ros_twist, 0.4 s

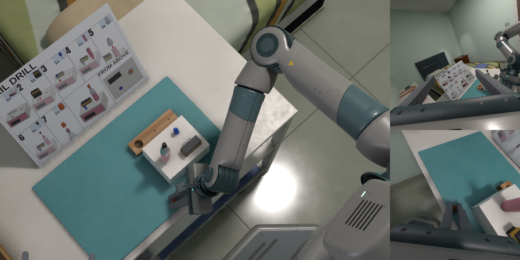R 460 104 31, 31 37 -88, 76 -65 0, 13. L 489 414 388, 70 -71 -7, -70 -68 -21, 128. Camera 178 327 1721, 22 -23 -95, -72 -70 1

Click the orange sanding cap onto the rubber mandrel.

right_twist: {linear: {x: 0.019, y: -0.013, z: 0.174}, angular: {x: 0.00, y: 0.00, z: -0.14}}
right_gripper: {position: 0.000}
left_twist: {linear: {x: 0.000, y: 0.000, z: 0.000}, angular: {x: 0.00, y: 0.00, z: 0.00}}
left_gripper: {position: 0.128}
